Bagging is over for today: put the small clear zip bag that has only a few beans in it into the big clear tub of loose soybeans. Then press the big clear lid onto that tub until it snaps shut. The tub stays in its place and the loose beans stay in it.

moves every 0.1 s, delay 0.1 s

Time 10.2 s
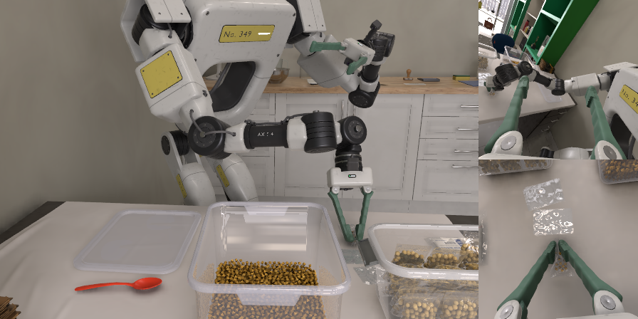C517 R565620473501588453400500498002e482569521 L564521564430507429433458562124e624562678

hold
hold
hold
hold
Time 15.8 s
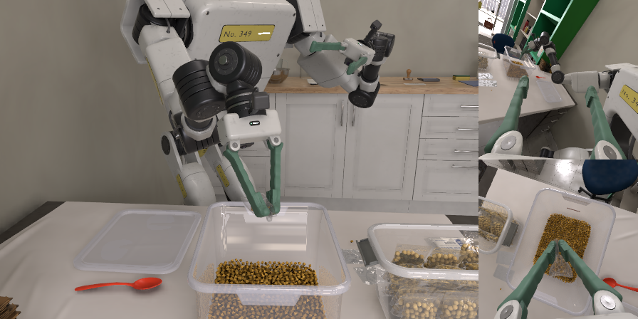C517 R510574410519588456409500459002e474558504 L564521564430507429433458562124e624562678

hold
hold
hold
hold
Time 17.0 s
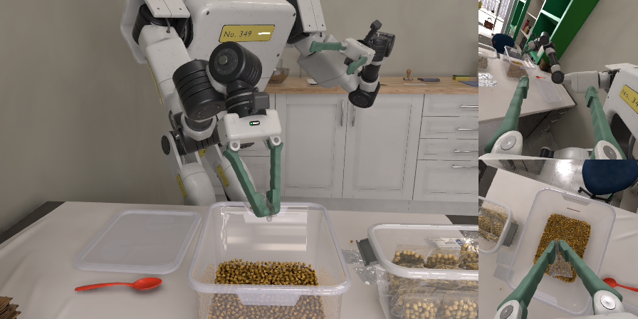C517 R510574410519588456409500459002e474558504 L564521564430507429433458562124e624562678

hold
hold
hold
hold
hold
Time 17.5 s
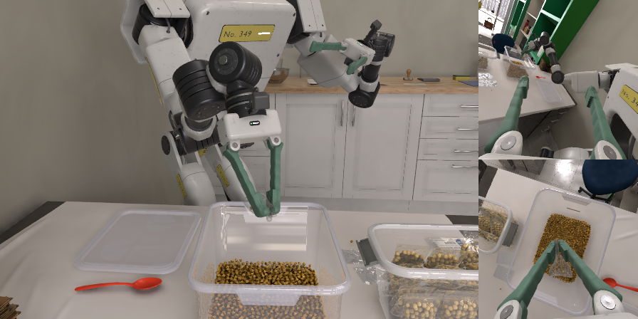C517 R510574410519588457409500459002e474558504 L564521564430507429433458562124e624562678

hold
hold
hold
hold
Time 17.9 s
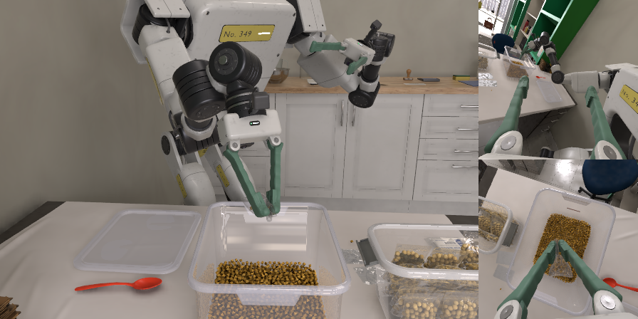C517 R510574410519588456409500459002e474558504 L564521564430507429433458562124e624562678

hold
hold
hold
hold
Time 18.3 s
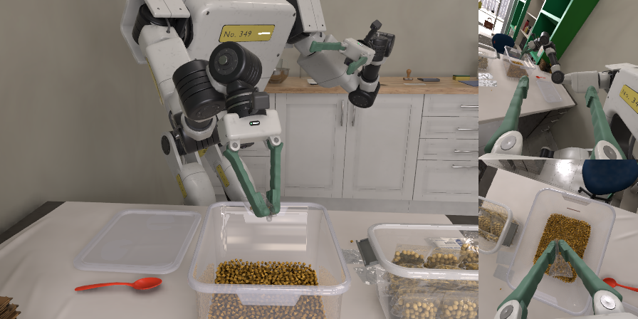C517 R510574410519588456409500459002e474558504 L564521564430507429433458562124e624562678

hold
hold
hold
hold
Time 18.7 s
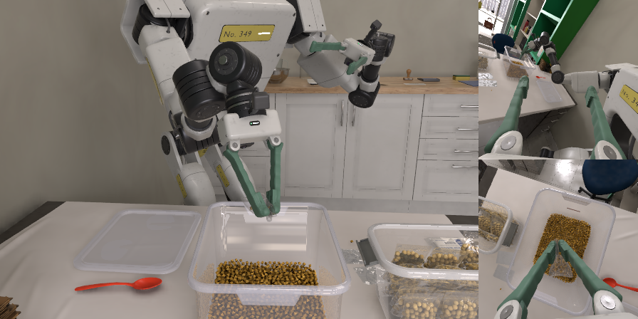C517 R510574410519588456409500459002e474558504 L564521564430507429433458562124e624562678

hold
hold
hold
hold
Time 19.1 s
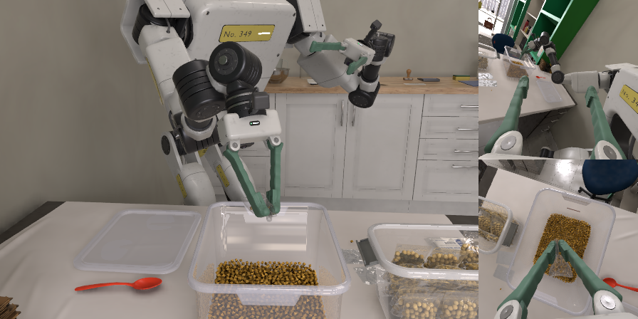C517 R510574410519588456409500459002e474558504 L564521564430507429433458562124e624562678

hold
hold
hold
hold
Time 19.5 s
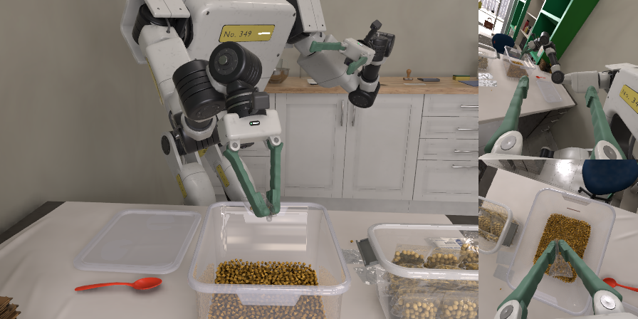C517 R510574410519588456409500459002e474558504 L564521564430507429433458562124e624562678

hold
hold
hold
hold
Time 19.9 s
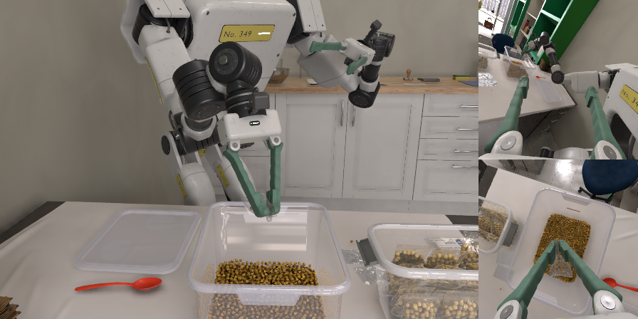C517 R510574410519588456409500459002e474558504 L564521564430507429433458562124e624562678

hold
hold
hold
hold
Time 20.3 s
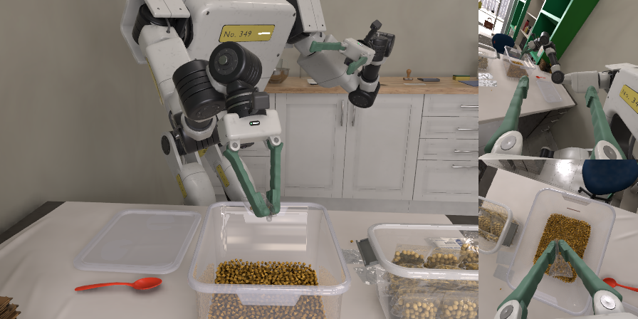C517 R510574410519588456409500459002e474558504 L564521564430507429433458562124e624562678

R501514499
R501529498
R501543498
R502550497
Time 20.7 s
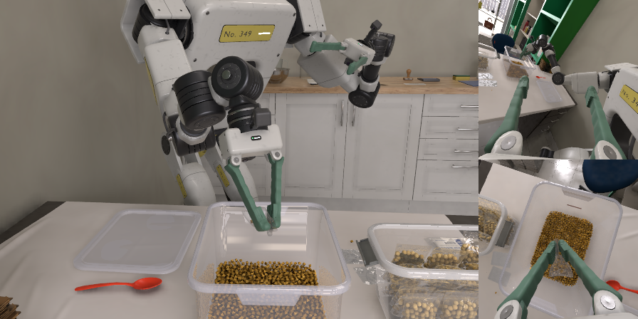C517 R511582409519588457409499459002e470561504 L564521564430507429433458562124e624562678

R502554498500499499500
R501551498
R501542499e477510503
R501533500
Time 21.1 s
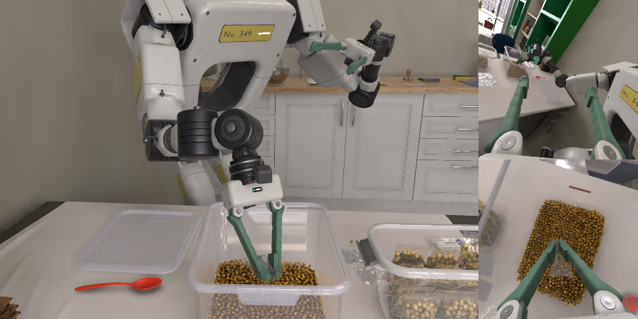C517 R511605408519588457409499459002e455566504 L564521564430507429433458562124e624562678

R501527500
R501522500499500499540
R500513500500500500540
R500506501500500500540
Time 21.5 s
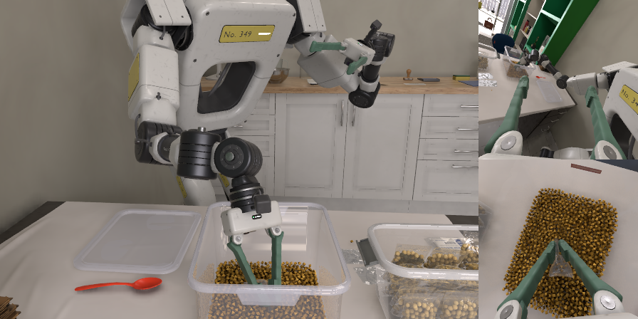C517 R511616408519588457409500459005e449568505 L564521564430507429433458562124e624562678

R501501500500500500540
hold
R500500500
hold
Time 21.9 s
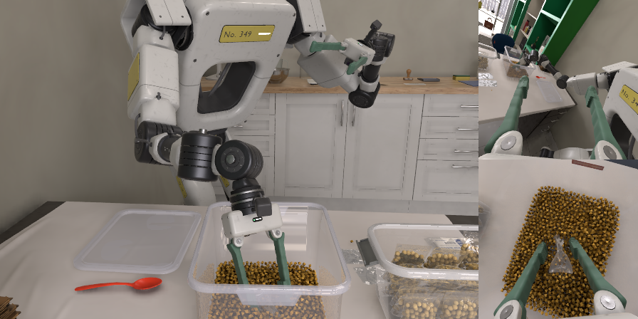C517 R511616408519588457409500459050e449568505 L564521564430507429433458562124e624562678

hold
hold
hold
hold
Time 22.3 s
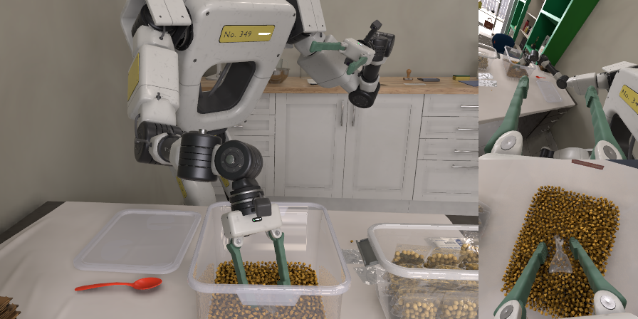C517 R511616408519588457409500459050e449568505 L564521564430507429433458562124e624562678

hold
R500499500 L500499500
R501493499500500499500e495490495 L500495500e502491503
R502485498499500499500e490475489 L500487500e504480506
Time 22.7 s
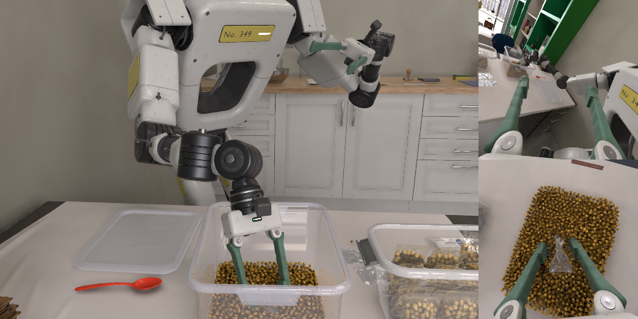C517 R511616408519588457409500459050e449568505 L564521564430507429434458562124e624562678

R501477498e488464486 L500479500499500499500e504472507
R500473500e489459486 L499474501e504469505
R500469499e491458486 L499472501e504469504
R500474499e494461490 L500475500e502472504
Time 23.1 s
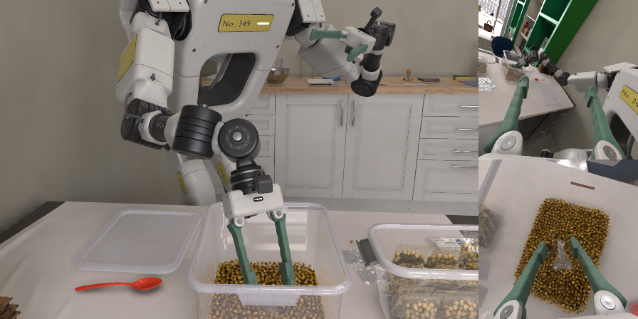C517 R512605407520587455409500459050e444555500 L564511564430507429433459562124e626551680

R500479500e495465494 L500480500e499474504
R501479500e495464495 L500480500e498474505
R500478500500500499500e495463495 L501479500e498473505
R500479500e496462496 L500479500e498473506
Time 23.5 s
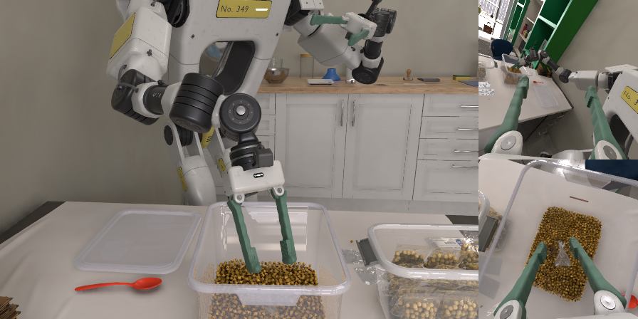C517 R512594407520587455409500459050e442538496 L564501564430507429433459562124e627539681

R499483501e498462497 L500481500e497473506
R498487501501500501500e500461499 L500486500e496474508
R498496503e502466500 L500493500e494478510
R499503503e501480500 L501500499501500501500e497488507
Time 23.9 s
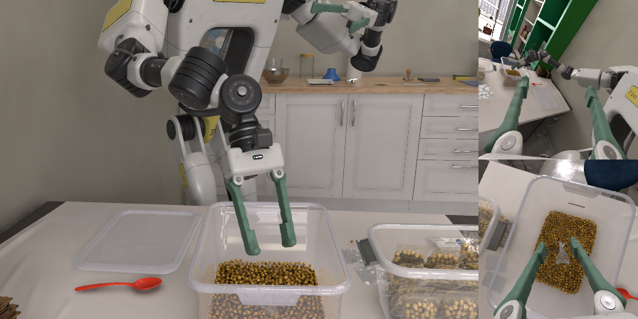C517 R512587407520587456409500459050e441521495 L564493564430507429433459562124e626527684

R498506502501499500500
R499503501
R501496498500500500500
hold
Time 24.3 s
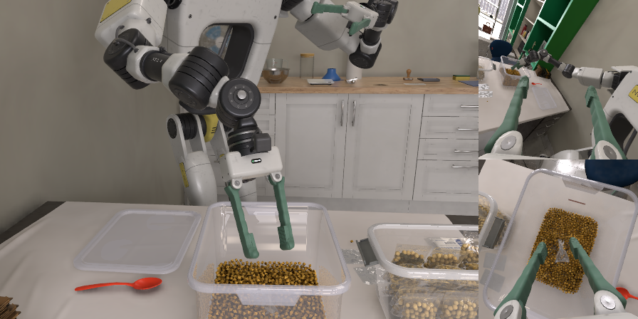C517 R511589408520588457409500458050e441516495 L564494564430507429434458562124e625524686

R500497501500502499500
R499493505501507495500
R498490509502513491497
R497488511502515490500
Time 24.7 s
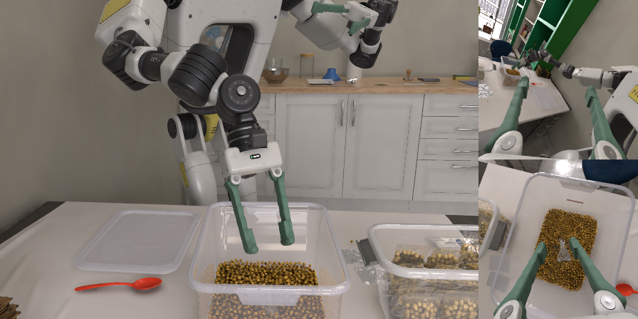C517 R511587410521588456406505466050e439517495 L564494564430507429434458562124e625524686

R497488511502515490500
R498488511503515489500
R499489511503516489500
R498489511502516490500 L500500500
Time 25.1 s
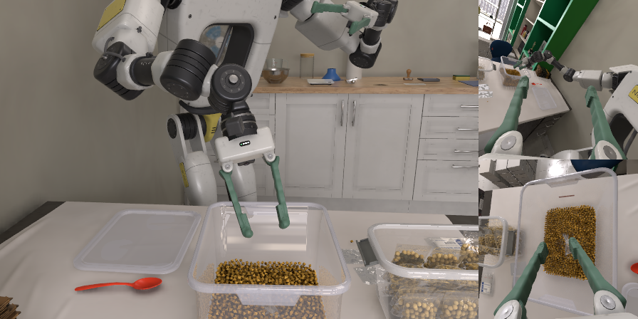C517 R510582415524585454403522489047e433523499 L564494564430507429434458562124e625524686

R498489511502515490500
R497489511503515489500
R497490511503516489497
R497492511503516490500
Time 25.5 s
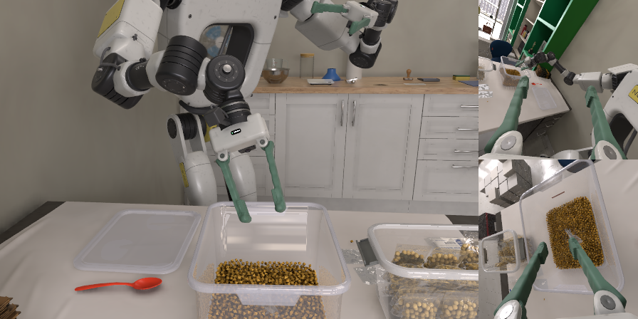C517 R508578420527583451408537513047e429530504 L564494564430507429434458562124e625524686

R497492510502515490500e500517515
R496492510502515490500e500517516
R495493511503516490500
R495492510502516490500
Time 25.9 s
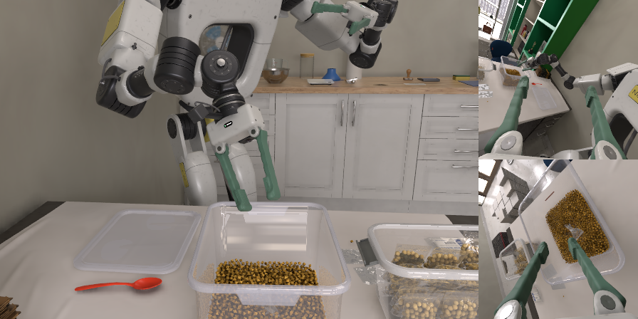C517 R507574424528580447421550535044e428537510 L564494564430507429434458562124e625524686

R495494511502515490497
R494495510502515490500
R494496510503516490500
R494495510503516490500
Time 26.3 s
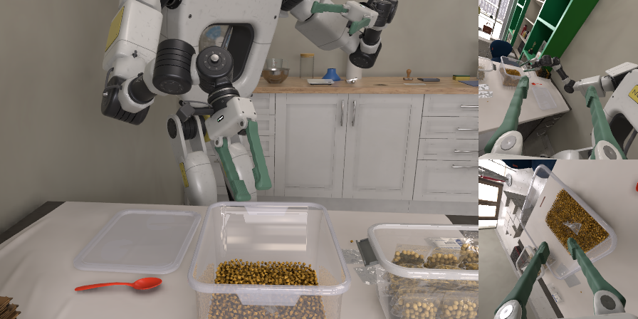C517 R504571429527578444440560553041e428543517 L564494564430507429434458562124e625524686

R494496512502514490495
R490496516501510493500
R484497521501505497491
R476500528
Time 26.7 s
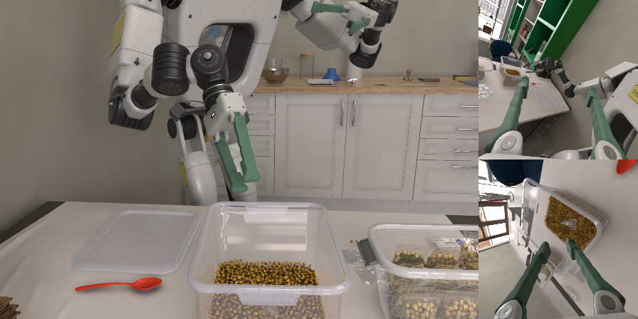C517 R500569435526576441459564564034e429550526 L564494564430507429434458562124e625524686

R468506534500500500491e511524546
R462513535500500500500e511525556
R464516531e510520553
R479510518e501509526
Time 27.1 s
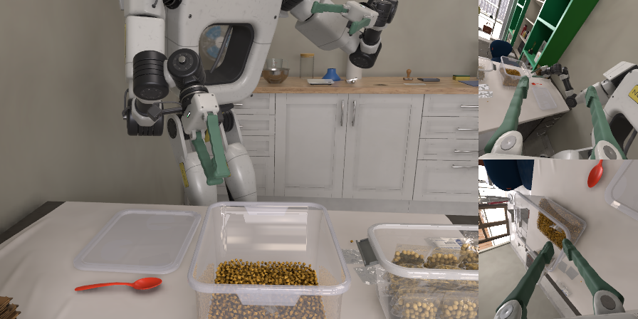C517 R486573450527576441460565565020e433559545 L564494564430507429434458562124e625524686

R494503505e491500499
Re486496487
Re485495486
R500501500e484494486
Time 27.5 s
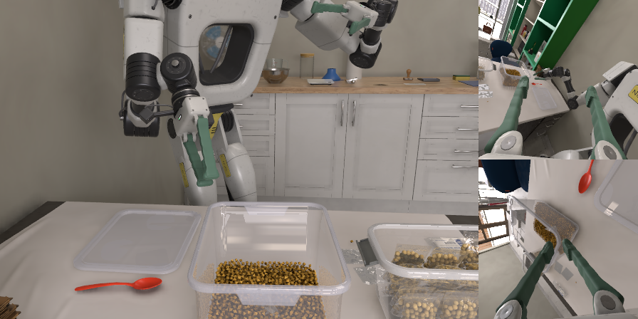C517 R483574453526576441460565565020e430561549 L564494564430507429434458562124e625524686

Re481493485
Re479492484
Re478490484
Re477489484
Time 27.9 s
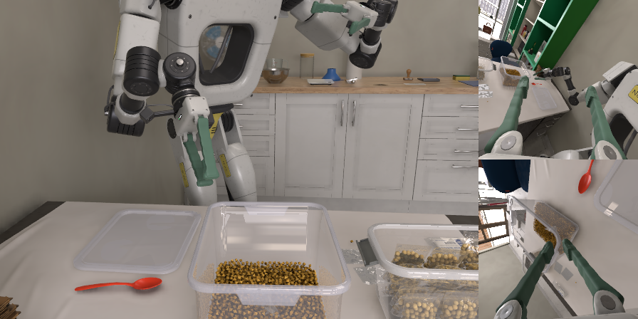C517 R483574453526576441459564565020e421558543 L564494564430507429434458562124e625524686

Re477487483
R500500500e477486483
Re477485483
Re478483483
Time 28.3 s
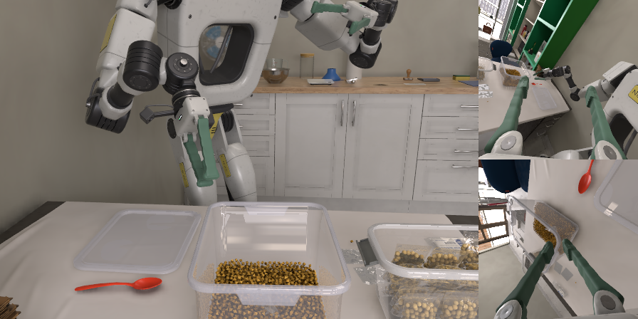C517 R483574453526576441460564565020e411553536 L564494564430507429434458562124e625524686

Re478482483
R498501501500500500492e476481484
R485507513e461481497
R470514525501500499487e439475510
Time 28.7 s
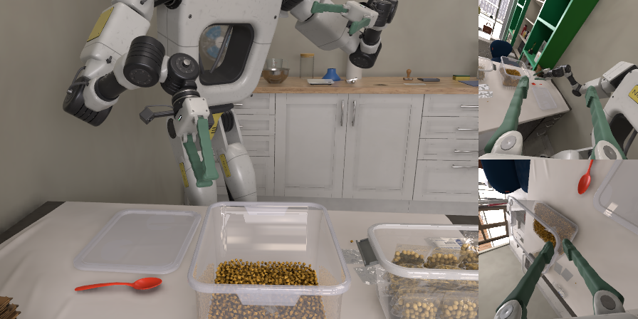C517 R482575453526576440460564565020e401545529 L564494564430507429434458562124e625524686

R464517530e431465514
R466517529e435457512
R469519529500500499495e447461516
R472522529501500499500e458473524
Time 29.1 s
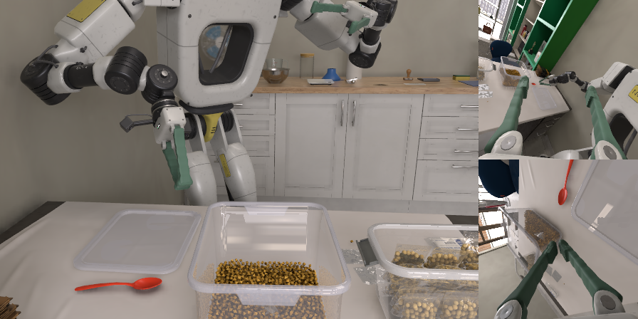C517 R467583466526576441460564566002e374531534 L564494564430507429434458562124e625524686

R473525530502501499500
R473527530502503500500
R499499503500500499500
hold
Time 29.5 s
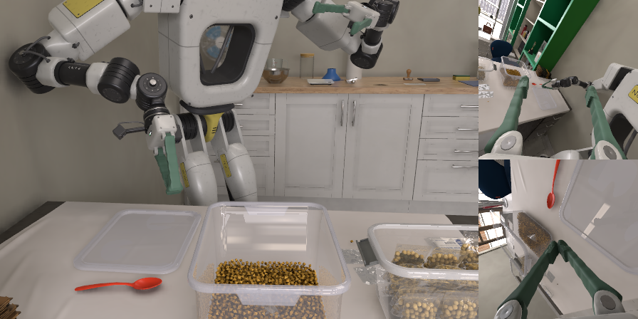C517 R463587472526577442461563566000e364525540 L565494564429507429434458562124e625524686

R498501502 L498500501
R499501502
hold
R500499501
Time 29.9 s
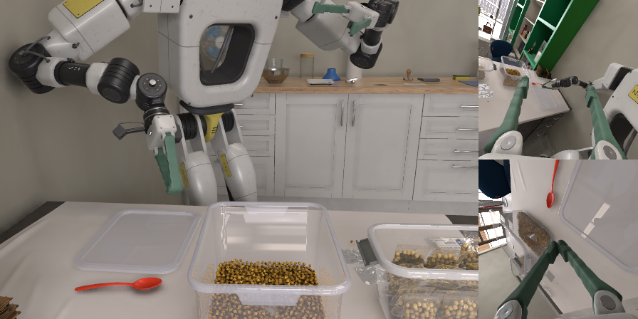C517 R463588472527577442461563567000e364525540 L565494564430507429434458562124e625524686

R503499500 L497499501
R507499499
R508500499
hold
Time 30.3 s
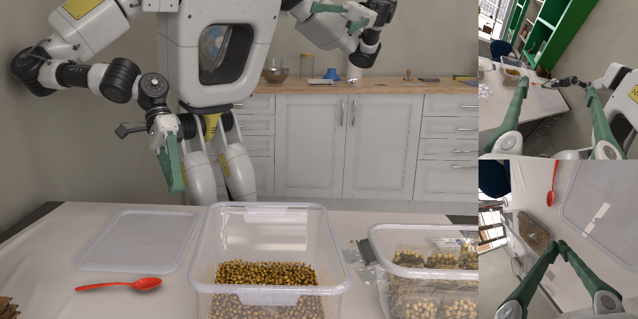C517 R465587472527577442461564567000e366526539 L564494564430507429434458562124e625524686

hold
R499500500
hold
R500500500e501503503
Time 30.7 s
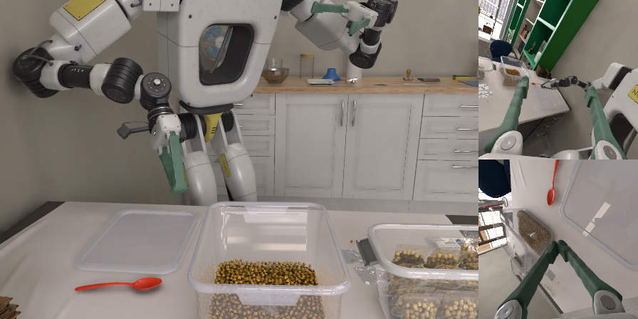C517 R465587472527577442461564567000e367527539 L564494564430507429434458562124e625524686

Re504512511
Re508520519
Re511523523
Re512523523
